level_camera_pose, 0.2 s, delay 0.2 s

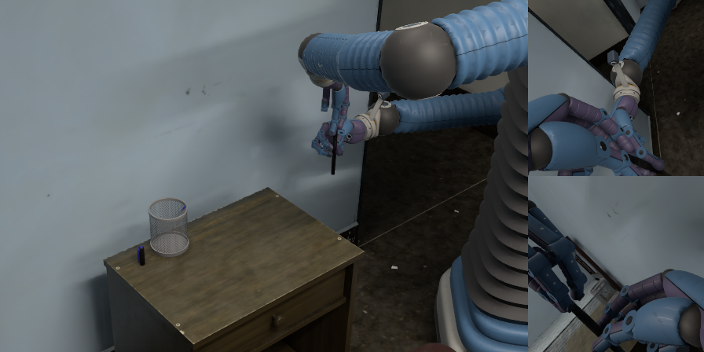R 187 977 1658, -17 -1 -98, -98 0 17, 6, tips 15 32 144, 25 53 142, 6 53 142, -10 36 58. L 181 910 1650, 3 100 -3, -33 -2 -94, 16, tips 14 -27 144, 23 -58 142, 6 -58 142, -8 -32 71. Camera 1560, 1 54 84, 100 -2 0
R547744664483499402402500517006t500500500i500500500m500500500r500500500 L545727663503600497467498406016t500500500i500500500m500500500r500500500

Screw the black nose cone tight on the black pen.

R547744664483499402402500517000t502515499i497491496m500492496 L545727663503600497467498406010t501496500i501502500m500502500
